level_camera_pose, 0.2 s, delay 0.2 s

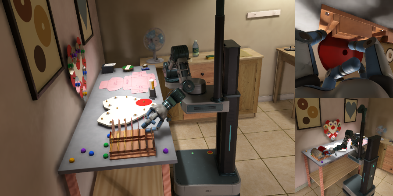R -81 729 1231, -79 50 -37, 3 -56 -83, 114, tips 0 -66 157, 29 0 157, 0 66 158, 23 0 98. Base. Camera 793, -4 41 91, 100 9 0
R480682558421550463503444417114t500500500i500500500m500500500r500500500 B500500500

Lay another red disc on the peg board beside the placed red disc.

R480677558422550463502443418099t500503500i499500500m500494500
